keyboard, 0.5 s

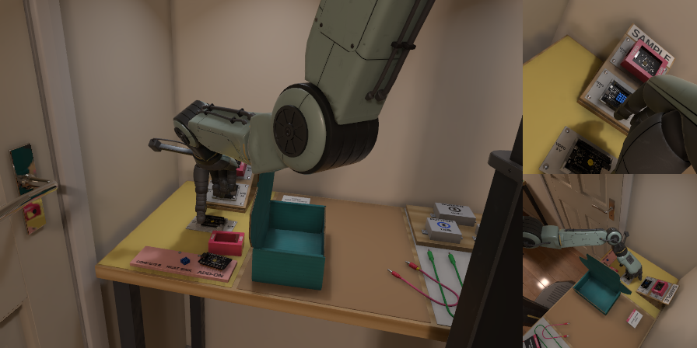R -104 411 830, 0 100 0, 25 0 97, 82, tips 19 -13 147, 20 125 148, 8 53 94, -13 48 79. Base. Camera 472, 1 37 93, 100 -4 0

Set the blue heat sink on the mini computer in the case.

> a7 f1 s39 e9 x19 thumb 0 17 1 index -1 -12 2 middle 1 2 -1
